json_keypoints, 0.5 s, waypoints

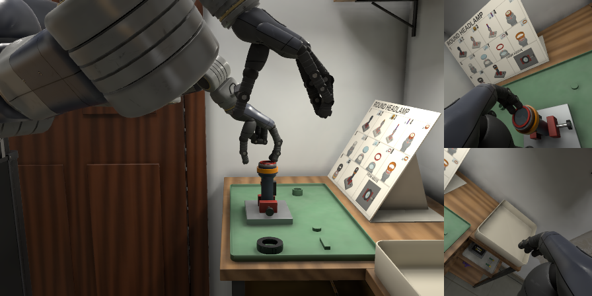R 433 -130 316, 0 0 -100, 100 0 0, 96, tips 15 -12 123, 21 106 124, 4 106 125, -13 107 122, -28 104 102. L 437 267 158, 1 0 -100, -94 -35 -1, 59, tips 15 -10 124, 24 -84 126, 7 -83 125, -10 -40 66, -22 -39 59. Base. Camera 357 -712 372, -1 98 -19, 100 1 -2
{"right": {"points": [433.4, -129.9, 436.1, 375.2, -130.0, 316.2, 491.2, -130.0, 315.9], "thumb": [14.9, -12.0, 123.1], "index": [21.1, 105.7, 124.2], "middle": [3.9, 106.3, 125.3], "ring": [-12.5, 106.7, 121.6], "little": [-28.2, 104.4, 102.2]}, "left": {"points": [436.5, 266.5, 277.6, 400.2, 253.0, 157.4, 474.1, 280.8, 157.9], "thumb": [14.7, -9.7, 124.5], "index": [23.9, -84.0, 125.5], "middle": [6.5, -83.3, 125.1], "ring": [-9.7, -40.4, 66.3], "little": [-21.7, -39.3, 59.3]}, "base": [0.0, 0.0, 0.000]}

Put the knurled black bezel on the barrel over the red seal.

{"right": {"points": [433.2, -129.7, 436.1, 375.0, -129.8, 316.2, 491.0, -129.8, 316.0]}, "left": {"points": [436.5, 266.8, 288.0, 400.0, 253.0, 167.9, 473.7, 280.8, 168.1], "thumb": [14.8, -10.4, 124.5], "index": [23.9, -83.3, 125.6], "middle": [5.8, -84.1, 125.2], "ring": [-9.7, -39.7, 65.6], "little": [-21.6, -39.3, 59.3]}, "base": [-0.4, -0.1, 0.000]}
